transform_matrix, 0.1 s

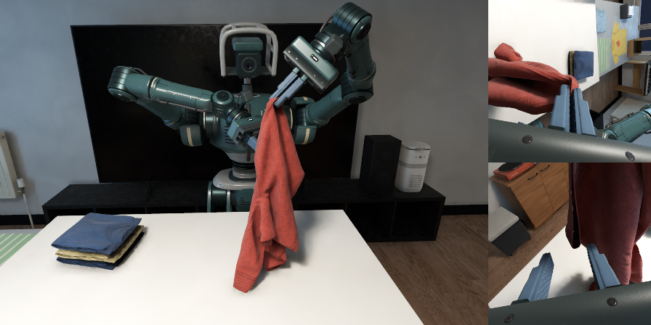R 473 49 1144, 59 63 -51, 73 -69 0, 45. L 555 42 1288, 5 -71 -71, -36 -67 64, 4. Base. Camera 1196 -48 1373, -94 3 -33, 3 100 -1
right matrix: 0.347 0.725 0.595 0.473 0.367 -0.688 0.625 0.049 0.863 0.002 -0.505 1.144; gripper: 0.045
left matrix: 0.931 -0.361 0.054 0.555 -0.220 -0.674 -0.705 0.042 0.291 0.645 -0.707 1.288; gripper: 0.004
base: 0.000 0.000 0.000

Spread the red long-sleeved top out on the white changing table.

right matrix: 0.347 0.726 0.594 0.478 0.367 -0.688 0.626 0.052 0.863 0.002 -0.505 1.144; gripper: 0.041
left matrix: 0.931 -0.362 0.054 0.555 -0.221 -0.673 -0.706 0.042 0.292 0.645 -0.706 1.288; gripper: 0.000
